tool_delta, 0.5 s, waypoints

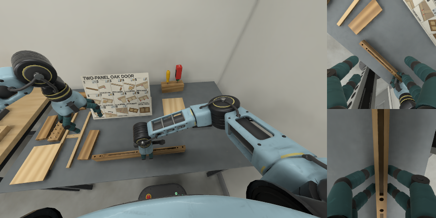R -82 608 191, 0 100 0, 10 0 -99, 12, tips 19 -14 130, 19 14 131, -19 14 131, -19 -14 131. L -306 365 239, 0 100 1, 64 -1 77, 76, tips 19 46 131, 19 -46 131, -19 -46 131, -19 46 131. Base. Camera 665, 0 78 63, 100 0 0

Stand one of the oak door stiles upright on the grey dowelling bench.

R500500508500499500488t500524488i500461471m500461472r500539472 L500500500500500500499t500501501i500500500m500500500r500500500 B500500500
